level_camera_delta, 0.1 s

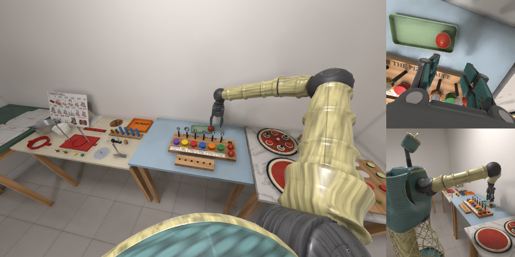R 173 614 757, 0 100 -1, 98 0 -18, 57. Base. Head -24 41. Camera 741, 0 66 75, 100 0 0

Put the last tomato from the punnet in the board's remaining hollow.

R481522539501500500500 B500500500 E500500
